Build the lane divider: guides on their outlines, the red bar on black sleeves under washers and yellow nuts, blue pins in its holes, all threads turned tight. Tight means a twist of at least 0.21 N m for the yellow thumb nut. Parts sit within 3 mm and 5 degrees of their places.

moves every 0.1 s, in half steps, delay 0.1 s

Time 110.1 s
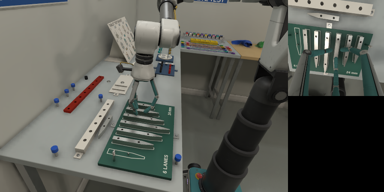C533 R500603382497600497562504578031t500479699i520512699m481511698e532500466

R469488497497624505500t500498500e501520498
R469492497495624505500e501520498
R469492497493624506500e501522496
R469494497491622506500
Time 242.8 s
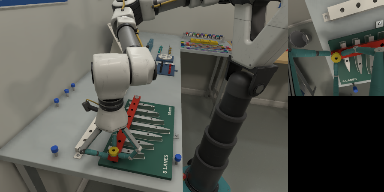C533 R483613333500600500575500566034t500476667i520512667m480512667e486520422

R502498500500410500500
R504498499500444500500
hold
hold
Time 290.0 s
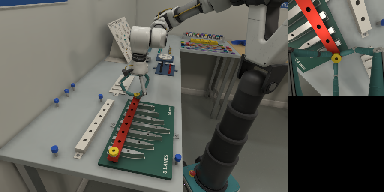C533 R498613414500600500460500592028t500481666i518511667m481510667e531537499

R502498500500386500500t500498500
R504498499500368500500e487468507
R504498499500362500500m499500500
R502498500502360500500
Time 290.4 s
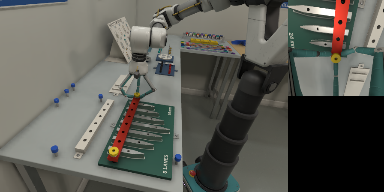C533 R498613414500600500411500546032t500478666i520512667m480511667e530534499

R502498500502360500500t500499501m499500500
R502498500500358500500t500498501m500501500
R501496498500358500500i501500500m500501500
R503496497500358500500t500499501e489472505
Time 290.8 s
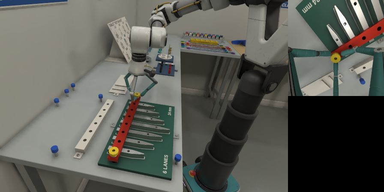C533 R498613414500600500407500463033t500477667i520512667m480512667e527530499

R503498497500358500500
R502498500500360500500
R502498500500360500500
R502498500502360500500
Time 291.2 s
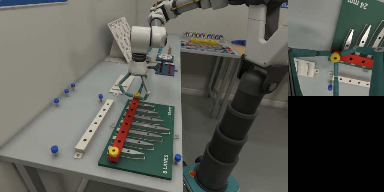C533 R498613414500600500467500406034t500476668i521512667m480512667e525526500

R501496498500358500500
R504498499500358500500e492476502
R502498500500358500500
R504498499500358500500
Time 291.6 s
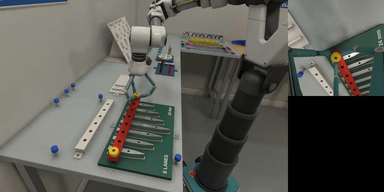C533 R498613414500600500550500414034t500476668i521512667m480512667e524523500

R504498499500358500500
R502498500500360500500
R501498498500360502500e492476502
R501496498500360502500
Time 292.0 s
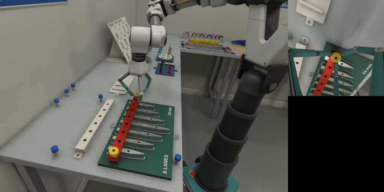C533 R498613414500600500598500482034t500476668i521512667m480512667e522519499

R503496497500358500500
R504498499500358500500
R502498500500362500500
R502498500500382500500
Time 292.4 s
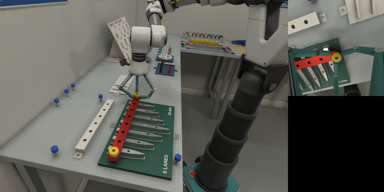C533 R498613414500600500578500562034t500476668i521512667m480512667e521516499

R502498500500408500500
R503498497500444500500
hold
R504498499500492500500
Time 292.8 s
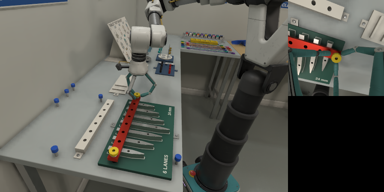C533 R498613414500600500537500593034t500476668i521512667m480512667e520514498

hold
hold
R501496498500506500500t500503500i498499500m502499500
R501496498500514500500t500505500i496498500m504497500
R501496498500532500500t500505500i496498500
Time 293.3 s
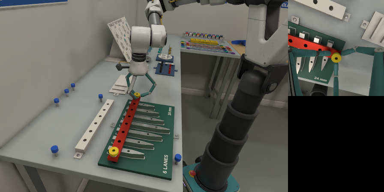C533 R498613414500600500536500593033t500477668i520511667m480512667e520514499

R504496499500552502500t500504500i496498500m504498500
R504496499500586502500t500501499i498499499m502499499e505504505
R503498497500614500500t500504497i495498497m505497497
R501498498500632500500t500506495i491496495m507495495
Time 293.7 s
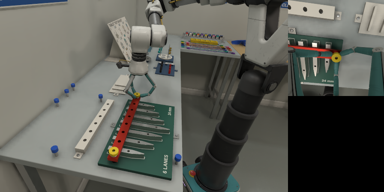C533 R498613414500600500562500578026t500481668i518509668m483510668e520515499

R502498500500638500500t500504498i494498497m504496497
R504496499500640500500i494498497
R503496497500642500500t500504498i493498497m505496497
R503496497500642500500t500505497i492497496m506496497e509512504
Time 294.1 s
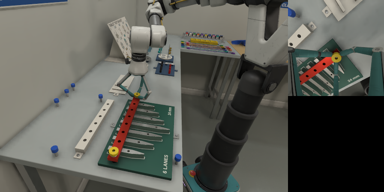C533 R497613414500600500600500509025t500482667i518509667m484509667e522518499

R503496497502642500500t500506497
R503496497500642500500
R503496497500642502500
R503496497500640502500
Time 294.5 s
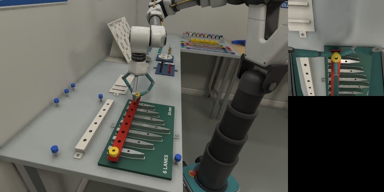C533 R497613414500600500571500430024t500482667i517509667m484509667e523521499

R503496497500640500500
R503496495500642500500e509514502
R503496495500642500500
R503496495500642500500
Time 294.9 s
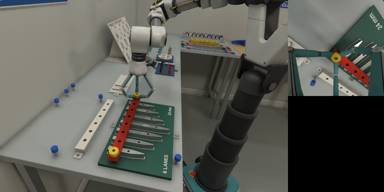C533 R497613414500600500493500400024t500482667i517508667m484509667e525524500

R503496495500642500500
R503496495500642500500
R503496495502640500500e509516502
R501496496500640500500
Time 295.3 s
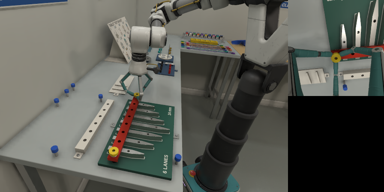C533 R498613414500600500420500440024t500482667i517509666m483509667e527528500

R501496496500642500500
R501496496500642502500
R501496496502642501500
R501496498502642500500e513518501
